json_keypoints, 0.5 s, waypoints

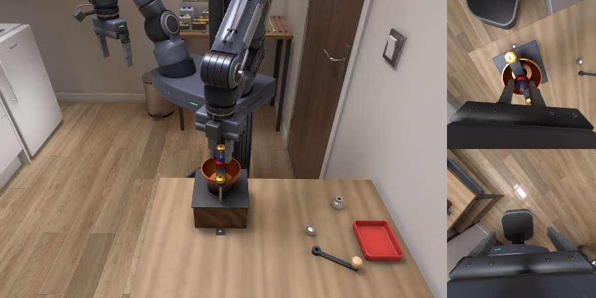R 367 -87 1129, 0 0 -100, 0 -100 0, 110. L 448 400 1018, 0 0 -100, -18 98 0, 31. Base. Camera 924 778 1500, -63 -49 -61, -61 79 0
{"right": {"points": [367.4, -87.3, 1248.7, 367.4, -22.2, 1128.7, 367.3, -152.2, 1128.6]}, "left": {"points": [447.2, 400.2, 1137.7, 443.0, 425.1, 1017.7, 452.2, 374.9, 1017.8]}, "base": [0.0, 0.0, 0.000]}

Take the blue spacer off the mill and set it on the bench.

{"right": {"points": [367.6, -87.3, 1248.6, 367.6, -22.1, 1128.7, 367.4, -152.1, 1128.5]}, "left": {"points": [447.4, 401.2, 1147.7, 445.2, 415.6, 1027.7, 450.4, 386.0, 1027.8]}}
